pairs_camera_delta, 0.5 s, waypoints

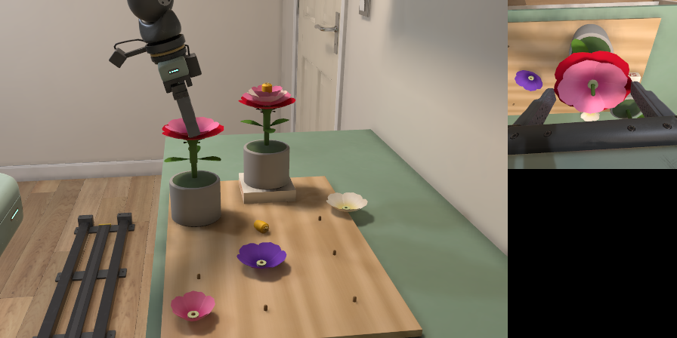R -117 -91 990, 25 88 41, -18 -37 91, 108. Base. Camera 1275, 0 -93 -37

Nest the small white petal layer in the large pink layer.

position x=+44 y=-12 z=-34 rotation rx=+0.0 ry=+0.7 rz=+0.8 | base forward=+0 left=+0 turn_left=+0.0
